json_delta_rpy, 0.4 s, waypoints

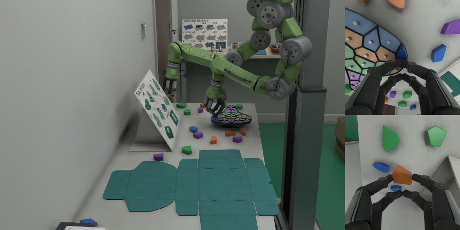R 548 -278 95, 23 5 -97, -23 97 0, 37, tips 18 -26 146, 18 27 146, -18 8 141, -18 -8 141. L 315 -9 77, 11 -20 -97, 91 41 1, 0, tips 18 4 145, 18 -7 145, -18 -5 147, -18 5 147. Base. Camera 440 1956 769, 4 -94 -34, -100 -3 -3

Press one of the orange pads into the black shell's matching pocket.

{"right": {"position": {"x": -42.7, "y": 40.6, "z": 4.5}, "rotation": {"roll": 0.0, "pitch": 0.2, "yaw": -13.3}, "grip": 0.18, "thumb": {"thumb_x": 0.0, "thumb_y": 16.4, "thumb_z": -5.0}, "index": {"index_x": 0.0, "index_y": -22.0, "index_z": -7.0}, "middle": {"middle_x": 0.0, "middle_y": -0.6, "middle_z": -0.2}, "ring": {"ring_x": 0.0, "ring_y": 0.6, "ring_z": -0.1}}, "left": {"position": {"x": 10.3, "y": 19.9, "z": 21.3}, "rotation": {"roll": -0.5, "pitch": 0.7, "yaw": 0.0}, "grip": 0.17, "thumb": {"thumb_x": 0.7, "thumb_y": 17.6, "thumb_z": 1.5}, "index": {"index_x": 0.0, "index_y": -14.7, "index_z": 1.2}, "middle": {"middle_x": 0.0, "middle_y": -16.6, "middle_z": -0.6}, "ring": {"ring_x": 0.0, "ring_y": 16.6, "ring_z": -0.6}}}
